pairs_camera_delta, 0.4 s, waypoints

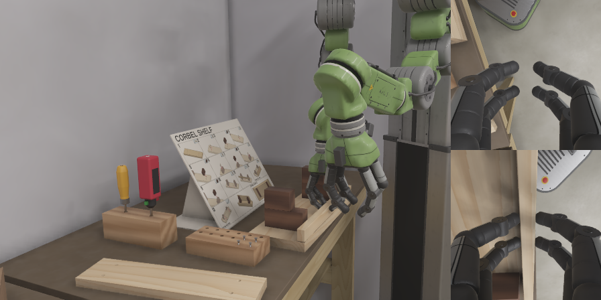R 283 152 1179, 5 99 16, 87 4 -49, 17, tips 19 -14 143, 18 19 143, -18 19 144, -18 -14 144. L 253 103 814, 21 91 35, 73 9 -68, 17, tips 19 16 147, 18 -17 147, -18 -16 146, -18 17 146. Base. Camera 420, -4 -98 -17

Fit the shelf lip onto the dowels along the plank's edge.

R: position x=+1 y=-25 z=+0 rotation rx=+0.1 ry=+0.0 rz=+0.0 grip=-16 thumb thumb_x=+0 thumb_y=+31 thumb_z=-19 index index_x=+0 index_y=-46 index_z=-33 middle middle_x=+0 middle_y=-46 middle_z=-34 ring ring_x=+0 ring_y=+46 ring_z=-37 | L: position x=+0 y=+0 z=+0 rotation rx=-0.1 ry=+0.0 rz=+0.0 grip=-1 thumb thumb_x=+0 thumb_y=-1 thumb_z=-1 index index_x=+0 index_y=+0 index_z=+0 middle middle_x=+0 middle_y=+0 middle_z=+0 ring ring_x=+0 ring_y=+0 ring_z=+0 | base forward=+0 left=+0 turn_left=+0.0
